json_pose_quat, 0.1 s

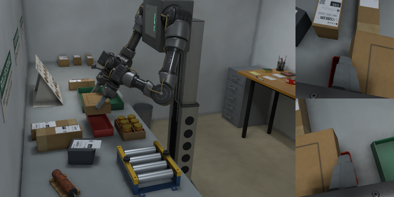R 461 -40 971, 57 -3 -82, 0 -100 4, 0. L 459 184 971, 57 4 -82, 1 -100 -4, 0. Base. Camera 638 1639 1570, -28 -89 -35, -96 28 4
{"right": {"position": [0.461, -0.040, 0.971], "rotation": [0.020, 0.955, 0.008, 0.297], "gripper": 0.000}, "left": {"position": [0.459, 0.184, 0.971], "rotation": [0.020, -0.953, 0.002, -0.301], "gripper": 0.000}, "base": [0.000, 0.000, 0.000]}

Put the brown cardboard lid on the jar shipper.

{"right": {"position": [0.461, -0.037, 0.972], "rotation": [0.017, 0.955, 0.009, 0.297]}, "left": {"position": [0.459, 0.182, 0.972], "rotation": [0.017, -0.953, 0.003, -0.301]}, "base": [-0.001, 0.000, 0.001]}
